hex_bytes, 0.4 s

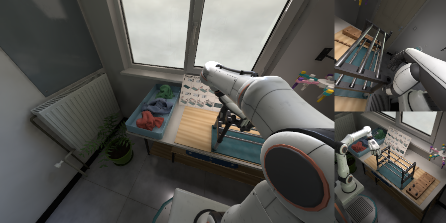R 341 437 379, 12 99 -8, 84 -14 -53, 67, tips 21 22 177, 33 110 178, 9 110 178, -14 57 94, -30 55 84. Base. Camera 731, 0 68 73, 100 0 0

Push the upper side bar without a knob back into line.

8037DD7F4800800800847800800800800800800800800800800800800800800800800800800
